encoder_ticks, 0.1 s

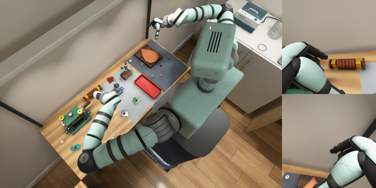R joints 57 73 -43 132 82 -93 126, 456 -191 1121, 14 38 -91, 94 -34 0, 60, tips 13 -11 103, 13 88 104, 5 36 62. L joints 33 77 -48 136 52 -85 140, 417 259 985, 21 -33 -92, -83 -55 1, 60, tips 13 10 103, 13 -88 104, 5 -37 63. Torso joints 323. Base. Camera -21 432 1970, 26 -31 -91, -71 -70 3
2698,2881,1564,3547,2984,995,3487,60,13,-11,103,13,88,104,5,36,62,2421,2922,1502,3594,2643,1076,3637,60,13,10,103,13,-88,104,5,-37,63,323,0,0,2048

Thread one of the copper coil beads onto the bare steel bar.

2698,2881,1564,3547,2984,994,3488,60,13,-10,103,13,89,104,5,36,63,2337,2905,1483,3569,2530,1090,3684,60,13,10,103,13,-89,104,5,-36,62,323,0,0,2048
